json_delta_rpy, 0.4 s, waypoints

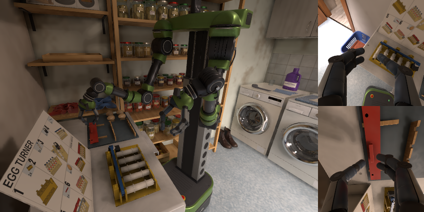R 628 -266 939, 0 0 -100, -95 30 0, 25, tips 0 -21 146, 12 20 147, -12 20 147. L 530 301 1111, 69 12 -71, 18 -98 0, 29, tips 0 24 146, 12 -23 146, -12 -23 147. Base. Camera 879 626 1388, -63 -68 -37, -74 67 2

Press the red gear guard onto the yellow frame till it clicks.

{"right": {"position": {"x": -2.2, "y": 0.1, "z": -50.5}, "grip": 0.20, "thumb": {"thumb_x": 0.0, "thumb_y": -0.2, "thumb_z": 0.2}, "index": {"index_x": 0.0, "index_y": 0.1, "index_z": -0.1}, "middle": {"middle_x": 0.0, "middle_y": 0.1, "middle_z": -0.1}}, "left": {"position": {"x": 0.0, "y": -0.2, "z": 0.1}, "thumb": {"thumb_x": 0.0, "thumb_y": -0.2, "thumb_z": 0.1}, "index": {"index_x": 0.0, "index_y": -0.1, "index_z": -0.1}, "middle": {"middle_x": 0.0, "middle_y": 0.5, "middle_z": -0.1}}, "base": {"forward": -0.1, "left": 0.1, "turn_left": 0.0}}
